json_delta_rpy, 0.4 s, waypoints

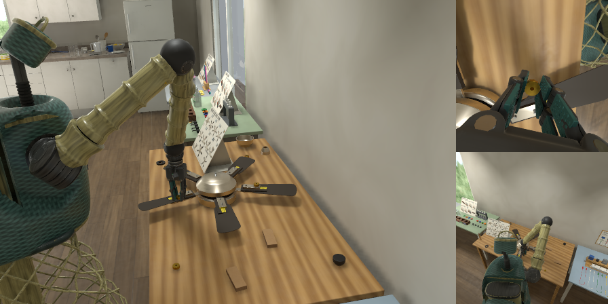R 547 -84 877, -1 -1 -100, -70 71 0, 23. Base. Camera -87 -1488 1708, 50 78 -39, 83 -55 -4

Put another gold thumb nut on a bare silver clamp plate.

{"arm": {"position": {"x": 6.2, "y": 16.4, "z": 1.9}, "rotation": {"roll": 0.5, "pitch": -0.4, "yaw": 6.0}, "grip": 0.12}}
